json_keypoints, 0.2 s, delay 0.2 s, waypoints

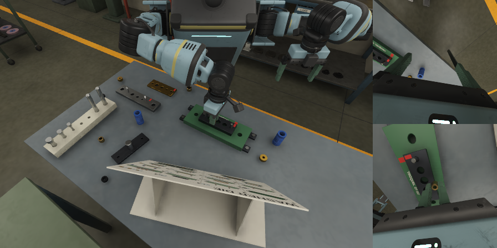R 510 12 82, -1 -1 -100, 86 -51 0, 16. L 386 308 192, 1 0 -100, 0 100 0, 110. Base. Camera 974 -64 650, -61 -4 -79, -5 100 -2
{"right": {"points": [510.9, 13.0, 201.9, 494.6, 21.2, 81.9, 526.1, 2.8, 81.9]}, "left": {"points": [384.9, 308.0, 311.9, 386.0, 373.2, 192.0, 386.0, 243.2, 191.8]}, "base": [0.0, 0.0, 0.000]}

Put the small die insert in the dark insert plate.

{"right": {"points": [504.9, 59.8, 197.6, 496.6, 63.4, 77.5, 514.1, 53.4, 77.7]}, "left": {"points": [386.0, 308.3, 312.0, 385.9, 373.1, 191.9, 386.0, 243.1, 192.0]}, "base": [-0.4, 0.0, 0.000]}
